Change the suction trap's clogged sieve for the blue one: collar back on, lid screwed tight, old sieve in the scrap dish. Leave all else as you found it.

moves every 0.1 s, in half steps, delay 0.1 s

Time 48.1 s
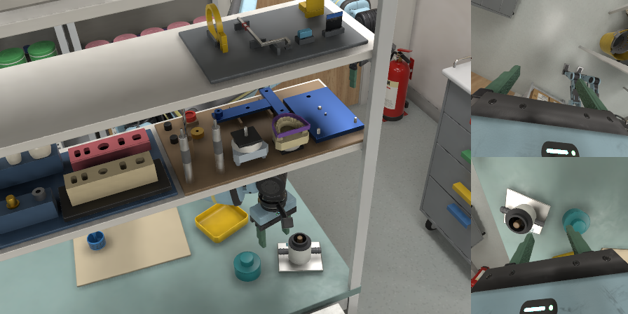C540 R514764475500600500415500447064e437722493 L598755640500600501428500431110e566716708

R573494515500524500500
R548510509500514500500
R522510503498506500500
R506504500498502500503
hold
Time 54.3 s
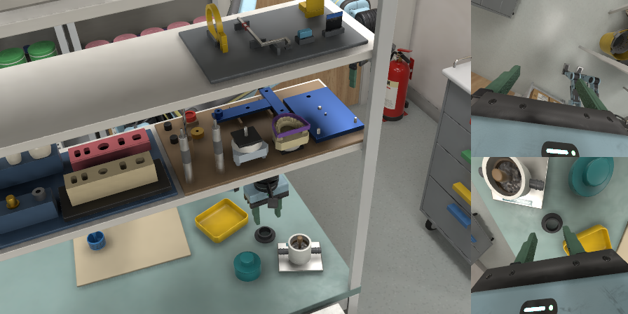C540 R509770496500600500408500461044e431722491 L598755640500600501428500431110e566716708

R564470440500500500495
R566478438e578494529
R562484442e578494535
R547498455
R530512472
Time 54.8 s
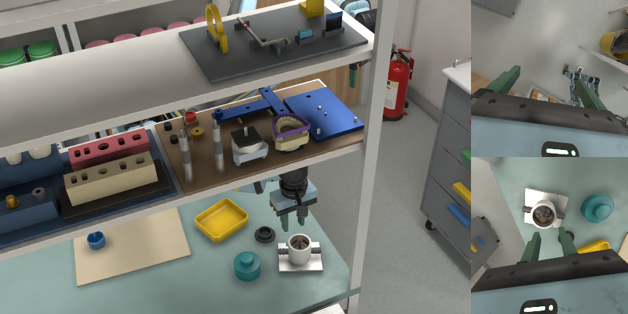C540 R526762480500600501408500461036e450720498 L598755640500600501428500431110e566716708

R515512485
R504504494498500500503
hold
R500500500500500500496
hold
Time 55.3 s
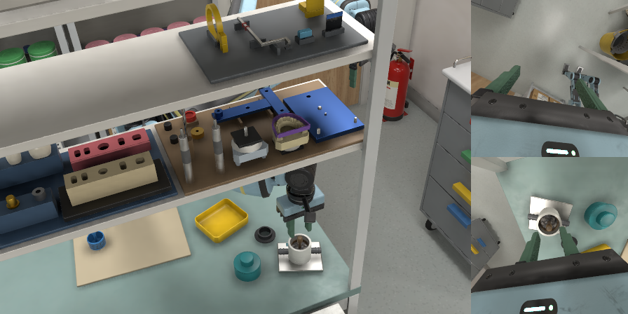C540 R528764478500600500408500461038e456721501 L598755640500600501428500431110e566716708

hold
R502520502
R502540502
R500546500
R500536500
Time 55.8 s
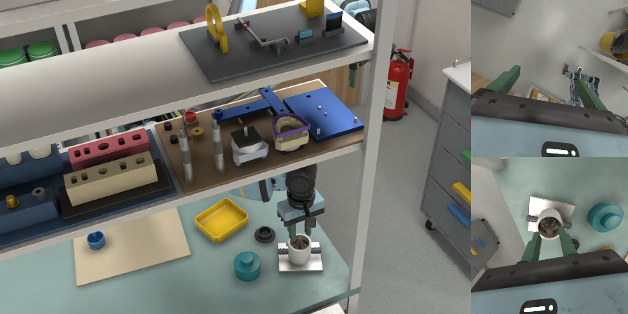C540 R529770478500600500408500461035e456723500 L598755640500600501428500431110e566716708

R500520502
R500506500
hold
R500500500500500500465
hold
hold
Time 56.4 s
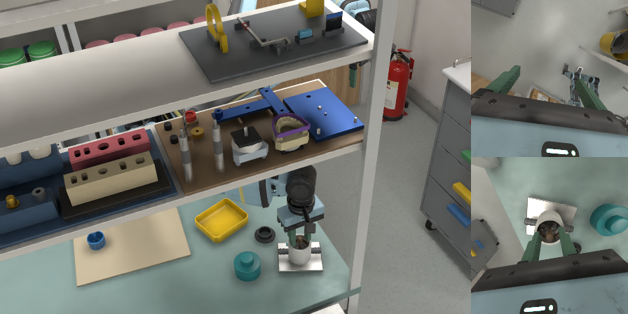C540 R529773478500600500408500461028e455726499 L598755640500600501428500431110e566716708

hold
hold
hold
R500472500
R500444500
R500430502
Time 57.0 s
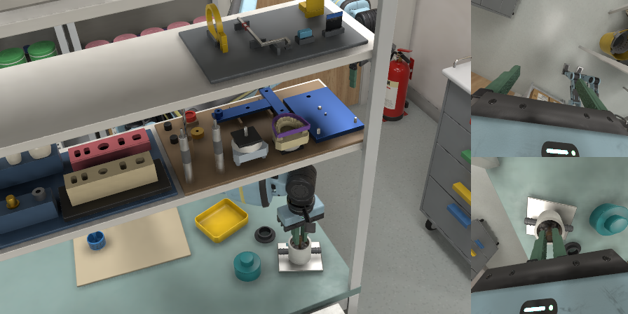C540 R529771478500600500408500461012e455725499 L598755640500600501428500431110e566716708

R494432506
R469454520
R441480538
R423500549500500500500
R416512557e400494468
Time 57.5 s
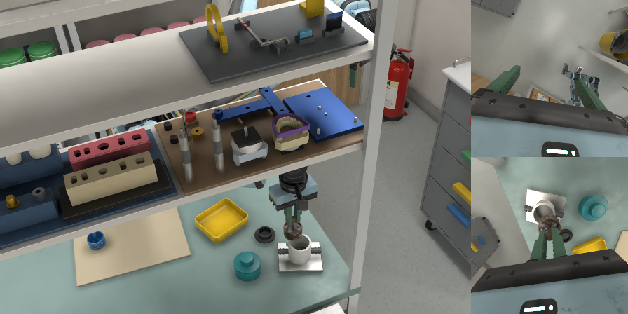C540 R522757482500600500408500461012e448718498 L598755640500600501428500431110e566716708

R414520561e403500474
R410522562e407504480
R410522562e411504486
R408520562
R410520562
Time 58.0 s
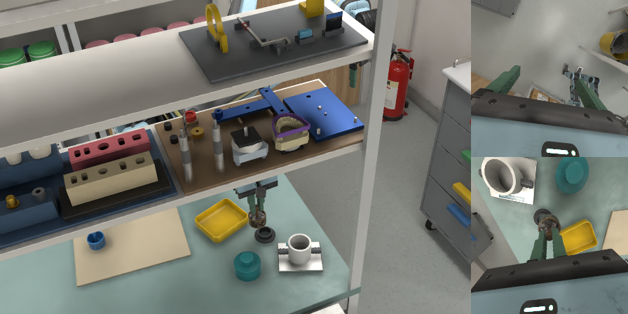C540 R498762499500600500408500461012e422718492 L598755640500600500428500431110e566716708

R410520560500500500500
R421518553
R437516544e450508505
R462510528
R485504511
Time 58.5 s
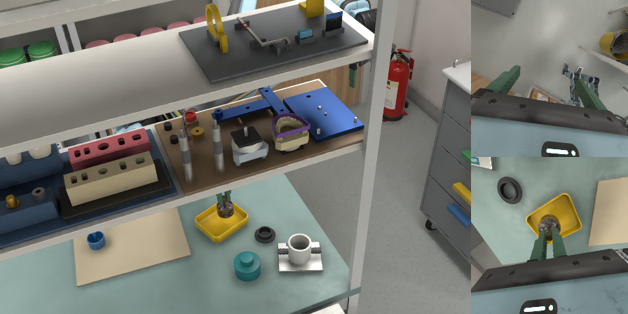C540 R476767514501600499408500461012e403721491 L598755640500600501428500431110e566716708

hold
hold
R500520500
R500540500
R500546500
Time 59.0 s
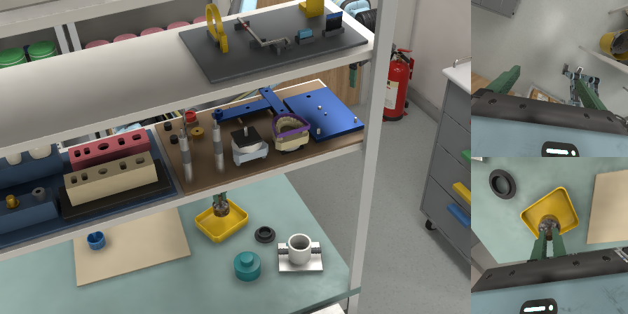C540 R475769515500600500408500461012e401722491 L598755640500600501428500431110e566716708

R500542500
R500528500
R500514500
R500506500
R500502500500500500523
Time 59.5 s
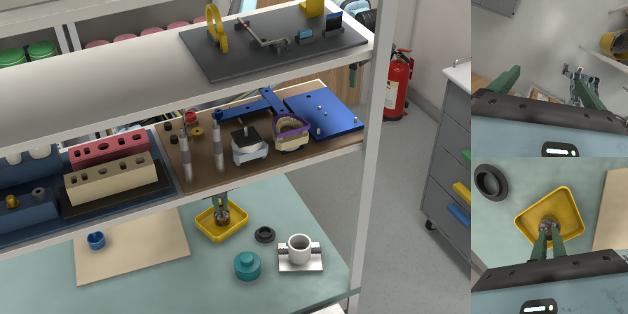C540 R475778515500600500408500461012e401726490 L598755640500600501428500431110e566716708

hold
hold
hold
hold
hold
R498472498
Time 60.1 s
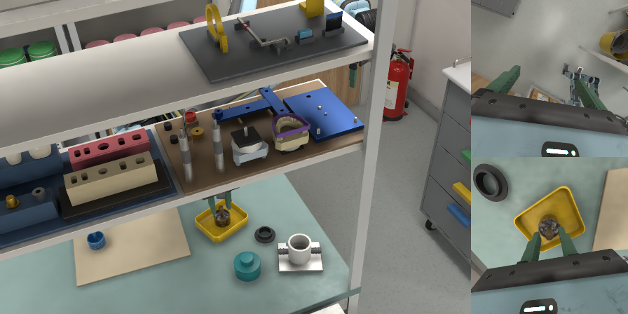C540 R475779515500600500408500461035e401726490 L598755640500600501428500431110e566716708

R492448494500502500500e490478507
R468454470500506500500e461490512
R443472444500512500500e431514514
R426488429500516500500e417528519
R420496429500516500500
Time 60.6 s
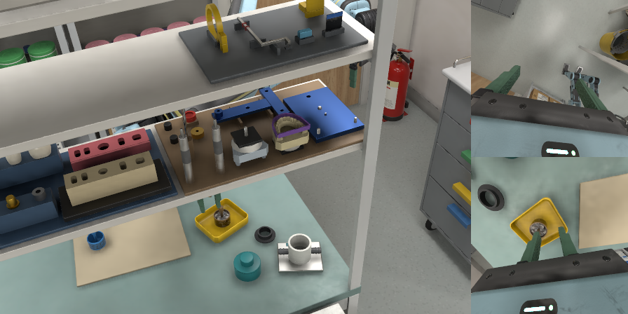C540 R466769507501600500406501467035e393726493 L598755640500600500428500431110e566716708

R416500437500516502500
R411498444500516502500
R405498452500518502500
R400498462500520500500
R397498474500520500500
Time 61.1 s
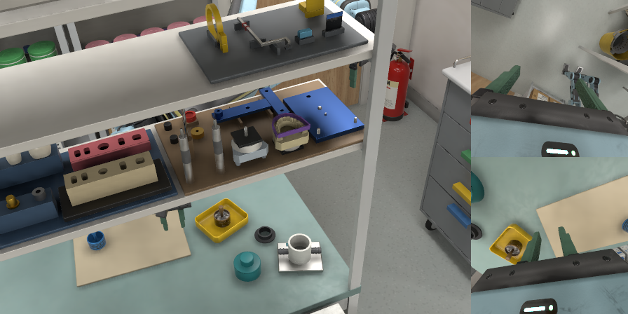C540 R441769491500600500402500483035e370736501 L598755640500600500428500431110e566716708

R395498483500518502500
R398498496498518502500
R404498504498516502500e442524562 Le500500500
R405498514500516502500e439506574 Le500500500
R398498526500518502500e434496590 Le500500500
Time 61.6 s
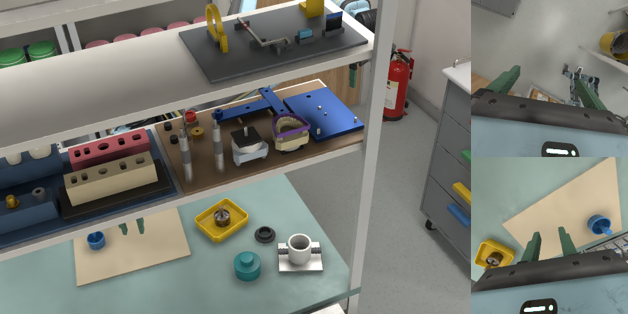C540 R414768488501600500400501499035e352748516 L598755640500600500428500431110e566716708

R398496536500518502500e437490602
R403496540500516502500e445480609
R418498537500512500500e457472606
R436498532500510500500e470464594
R461498520e486472557
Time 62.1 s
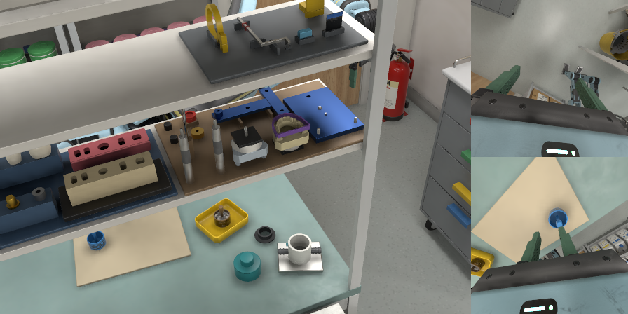C540 R388768498501600500401501514035e337744544 L598755640500600501428500431110e566716708

R486498507e495490522
R498500500
hold
R500502500500502500500
R498516494e500492506
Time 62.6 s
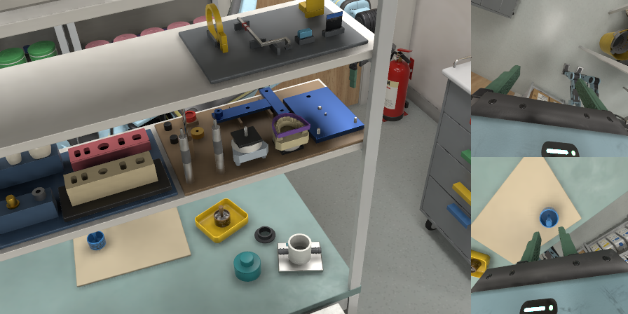C540 R385767500500600500401500516035e335740552 L598755640500600501428500431110e566716708

R497536484e501480508
R497546486e501472514
R498546494e499472520
R500530500e501480512
R500512500
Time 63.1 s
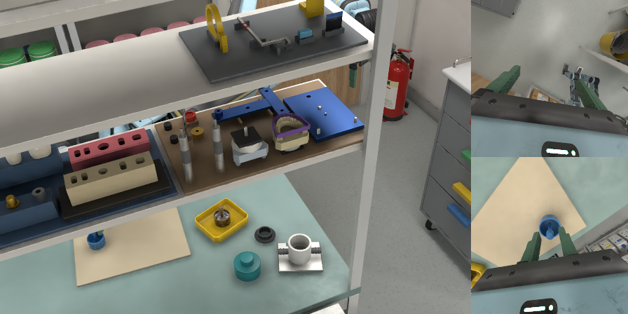C540 R384777497500600500401500516035e335735555 L598755640500600501428500431110e566716708

R500502500500500500500
R500500500500500500464
hold
hold
hold
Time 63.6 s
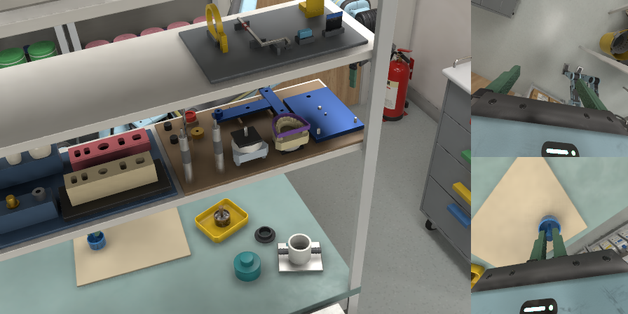C540 R384778497500600500401500516013e335734556 L598755640500600501428500431110e566716708

hold
hold
R514478493
R535458486e512478461
R564464476e522470433
R588482467
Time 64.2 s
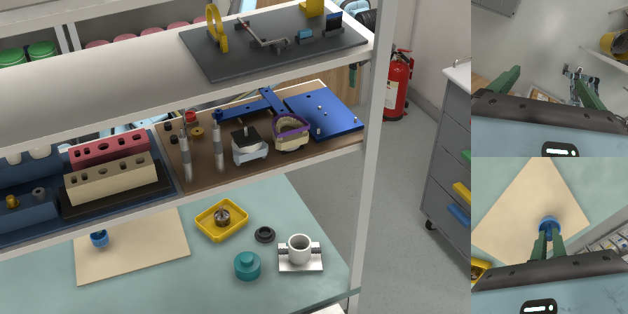C540 R389772495500600500401500517012e336732552 L598755640500600501428500431110e566716708

R599490462
R598490464
R598488468
R600490470
R602490472
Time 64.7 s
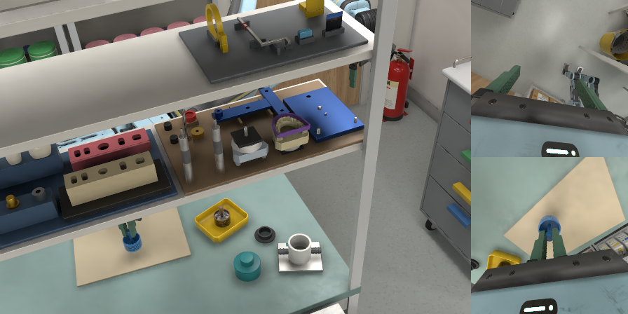C540 R416769486500600500401500517012e348734523 L598755640500600501428500431110e566716708

R600490474
R594490478e595540422 Le500502500
R585492481e582510443
R589488484e581490451
R599490484e587488455
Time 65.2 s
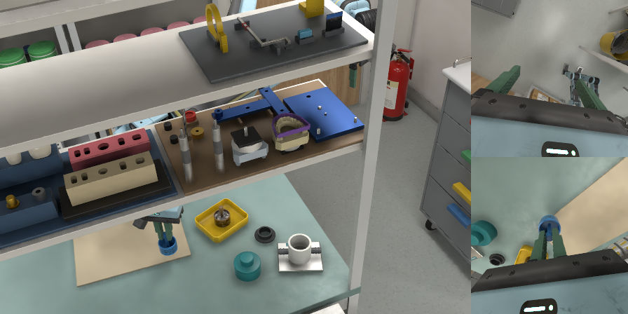C540 R442766480500600500401500517012e373746499 L598754640500600501428500431110e566716708

R603490484e591484462
R605490487e592474470 Le500498498
R603488488e586464477
R603488492e585454485 Le500500498
R605488495e587448493
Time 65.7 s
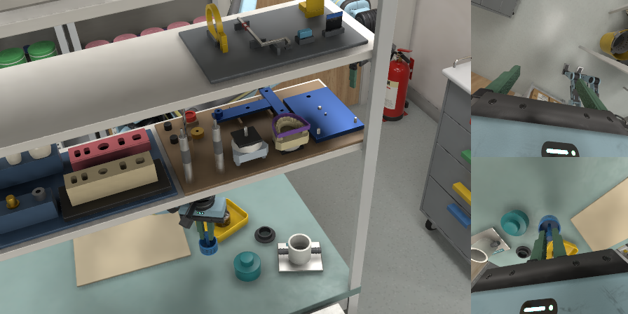C540 R471763476500600500401500517012e398739489 L598755640500600501428500431110e566716708

R604490497e586444501
R604488499e588450508
R604488501e600468510
R606490503e601478516
R606492505e607488523
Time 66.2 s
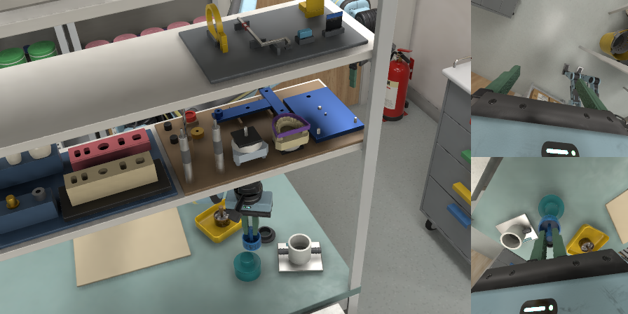C540 R500759475499600500401499517012e424726489 L598755640500600501428500431110e566716708

R604490507e608490531
R604492509e610492541
R586500507e594494540
R560516508
R534520502
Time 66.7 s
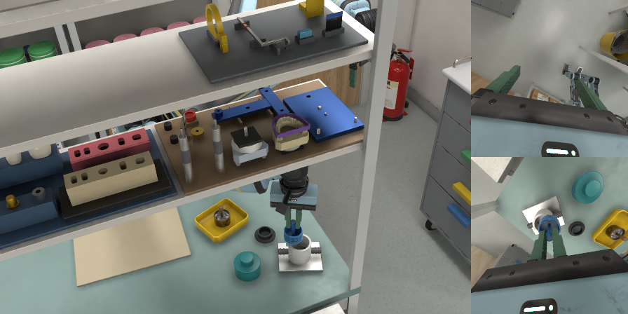C540 R526757477499600499401500517012e453723499 L598755640500600501428500431110e566716708

hold
R502502500
hold
hold
R500510500
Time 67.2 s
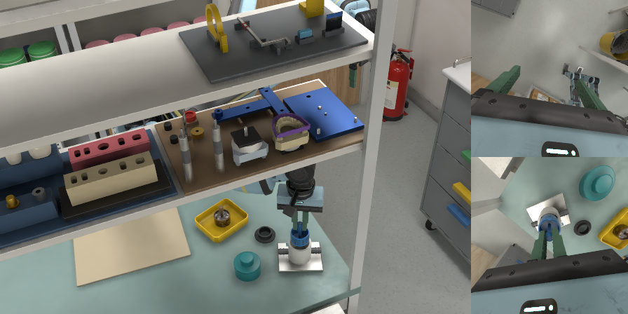C540 R529760478500600499401500517012e457724501 L598755640500600501428500431110e566716708

R500518502502500500500
R500518502
R500516500
hold
hold
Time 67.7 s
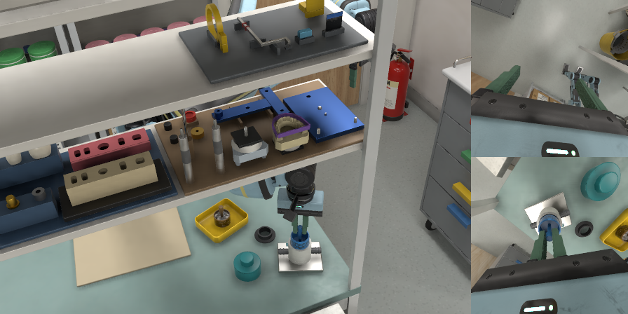C540 R529764478500600500401500516012e457726500 L598755640500600501428500431110e566716708

hold
R500518500
R500536500
R500542500
R500538500
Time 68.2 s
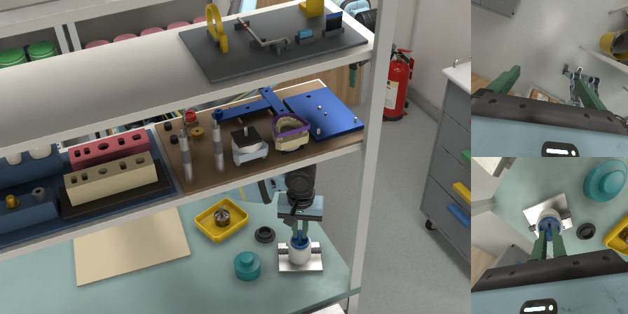C540 R529769478500600500401500517012e456728499 L598755640500600501428500431110e566716708

R500526500
R500514500
hold
R500502500500500500523
R500500500
